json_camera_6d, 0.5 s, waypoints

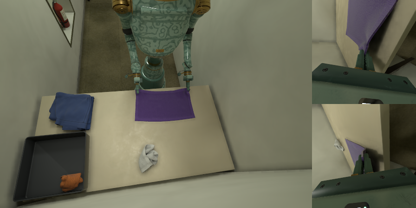R -154 -101 1308, 5 99 16, -15 -15 98, 4. L 280 -130 1363, 5 99 15, -15 -14 98, 3. Base. Camera 1186, 10 -42 -90
{"right": {"position": [-0.154, -0.101, 1.308], "rotation": [-0.987, 0.073, -0.144, -0.154, -0.150, 0.977], "gripper": 0.004}, "left": {"position": [0.280, -0.130, 1.363], "rotation": [-0.987, 0.076, -0.144, -0.153, -0.141, 0.978], "gripper": 0.003}, "base": [0.000, 0.000, 0.000]}

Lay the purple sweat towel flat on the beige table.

{"right": {"position": [-0.164, -0.096, 1.306], "rotation": [-0.965, 0.178, -0.193, -0.227, -0.194, 0.954], "gripper": 0.006}, "left": {"position": [0.288, -0.126, 1.365], "rotation": [-0.987, 0.078, -0.138, -0.148, -0.135, 0.980], "gripper": 0.000}, "base": [0.000, 0.000, 0.000]}
